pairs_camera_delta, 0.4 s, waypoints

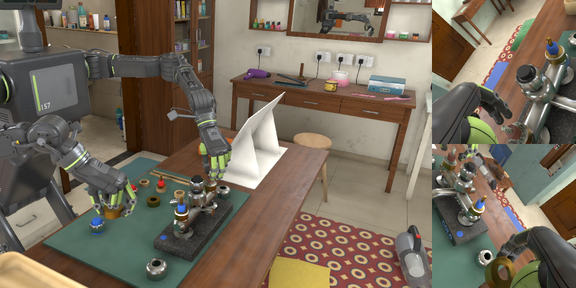R -236 151 798, -2 92 40, 100 -1 6, 36, tips 14 21 124, 24 73 126, 7 72 125, -10 43 56, -22 42 51. L -15 88 1047, -4 92 40, -50 -36 79, 30, tips 15 -24 124, 24 -69 125, 6 -69 125, -10 -40 66, -21 -39 60. Base. Camera 652, 3 -92 -40

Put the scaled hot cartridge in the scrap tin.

R: position x=+0 y=+0 z=+0 grip=-15 thumb thumb_x=+2 thumb_y=+26 thumb_z=-7 index index_x=-1 index_y=-14 index_z=-3 middle middle_x=+0 middle_y=-12 middle_z=-4 ring ring_x=-1 ring_y=+0 ring_z=+0 little little_x=+0 little_y=+0 little_z=+0 | L: position x=-1 y=+13 z=+5 rotation rx=-0.1 ry=+0.0 rz=-0.1 grip=-15 thumb thumb_x=+0 thumb_y=-8 thumb_z=+0 index index_x=-1 index_y=+8 index_z=+0 middle middle_x=+0 middle_y=+9 middle_z=+0 ring ring_x=+0 ring_y=+0 ring_z=+0 little little_x=+0 little_y=+0 little_z=-1 | base forward=+0 left=+0 turn_left=+0.0
